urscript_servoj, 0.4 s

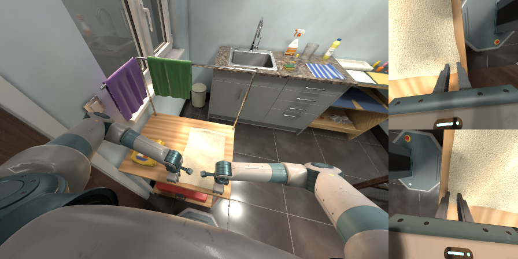R joints 50 24 -103 114 44 -81 8, 352 -54 816, 0 0 -100, 100 0 0, 21. L joints 56 39 -112 120 42 -71 6, 349 179 817, 0 1 -100, -100 0 0, 20. Torso joints 903. Base. Head 14 52. Camera 128 19 1621, 60 15 -79, 24 -97 0
servoj([0.8660, 0.4166, -1.7973, 1.9817, 0.7654, -1.4138, 0.1374]) # right
rq_move(213) # right
servoj([0.9774, 0.6816, -1.9613, 2.1016, 0.7334, -1.2399, 0.1001]) # left
rq_move(215) # left
set_torso([0.903])
set_base([0.000, 0.000, 0.0000])
set_head([0.2460, 0.9072])

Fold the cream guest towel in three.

servoj([0.8713, 0.4157, -1.7930, 1.9603, 0.7777, -1.4016, 0.1188]) # right
rq_move(235) # right
servoj([0.9843, 0.6797, -1.9568, 2.0773, 0.7530, -1.2237, 0.0769]) # left
rq_move(236) # left
set_base([0.000, 0.000, -0.0001])
set_head([0.2486, 0.9068])
